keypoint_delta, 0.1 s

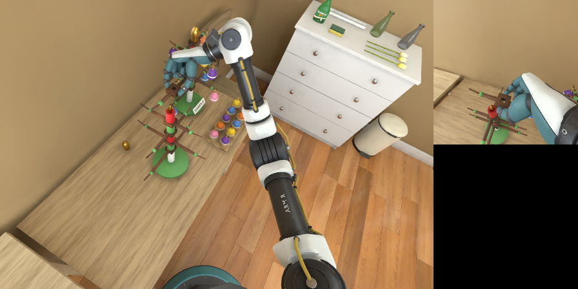R -43 490 482, -27 84 -48, -87 1 49, 17, tips 16 24 124, 15 68 125, 7 45 63, -10 43 56, -22 41 51. Base. Camera 904, 14 84 52, 99 -16 0

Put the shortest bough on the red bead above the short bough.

R496503482487500507513500493t501512497i501488497m500500500r500500500l501500500 B500500500
